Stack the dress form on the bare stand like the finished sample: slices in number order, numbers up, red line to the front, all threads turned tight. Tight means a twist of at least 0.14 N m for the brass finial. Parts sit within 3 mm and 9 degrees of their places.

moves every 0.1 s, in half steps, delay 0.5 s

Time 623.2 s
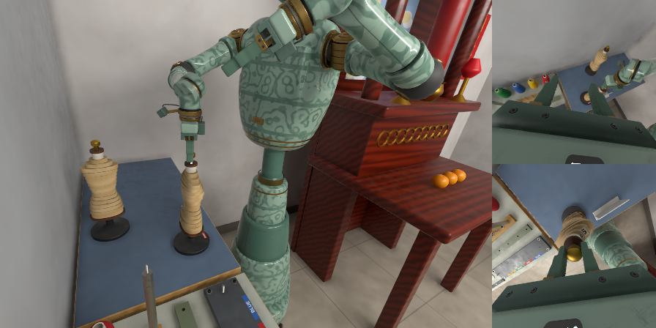C525 R461586433500600500504500600027e439528502 L492512373424565504505500600058e594509393

hold
hold
hold
R500498500500478500500
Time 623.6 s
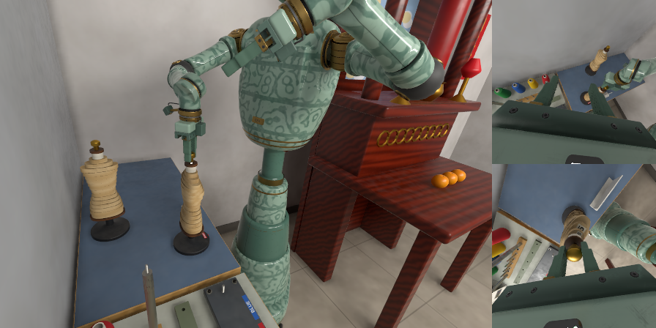C525 R461586433500600500522500598027e439528502 L492512373424565504505500600058e594509393

R500498500502436500500
R500500502502404500500
R502500501500396500500
R500500502500396500500
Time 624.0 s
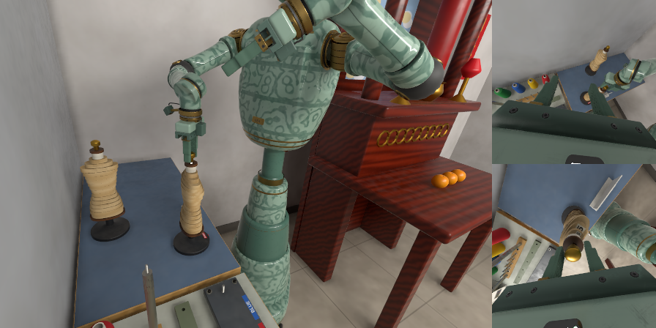C525 R461587433500600500522500597038e439528502 L492512373424565504505500600058e594509393

R500500500500394500500e507516503
R500498500500396498500
R500498502500394500500
R500500502500396500500
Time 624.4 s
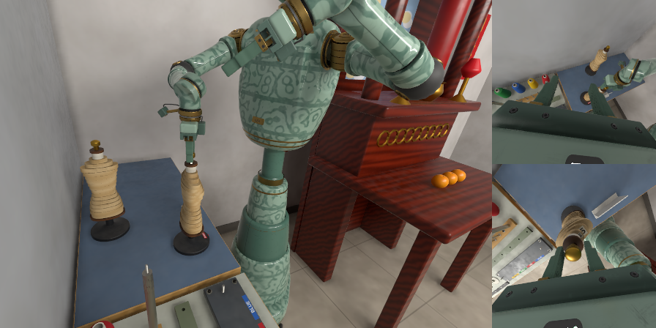C525 R461587433500600500472500596038e439529502 L492512373424565504505500600058e594509393

R500500500502396500500
R500500500500396500500
R502500501500396500500
R500500502500396500500
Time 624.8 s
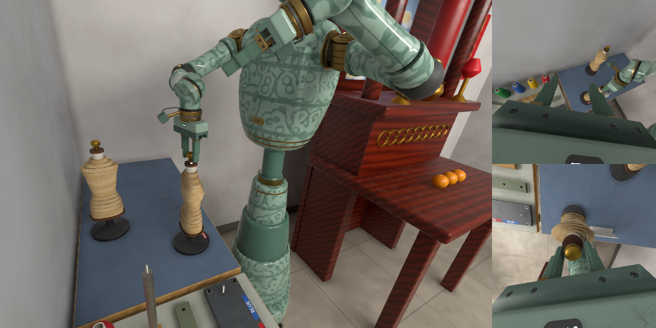C525 R461586433500600499412500547038e440532503 L492512373424565504505500600058e594509393

R500498500500394500500
R500498500500394500500
R500500502500396500500e509512502
R500500502500396500500
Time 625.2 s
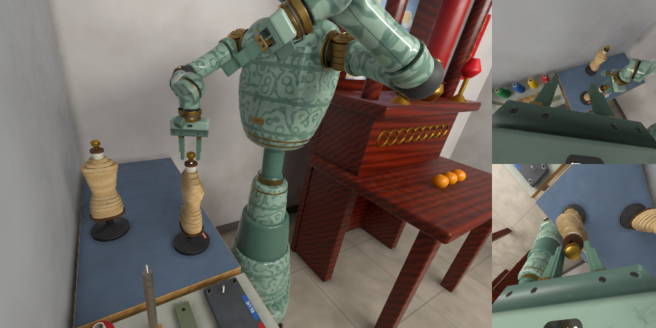C525 R461587433500600500404500472038e441533503 L492512373424564504505500600058e594509393

R500500502500396500500
R500500500500394500500
R500498500500396500500
R500498500500394500500
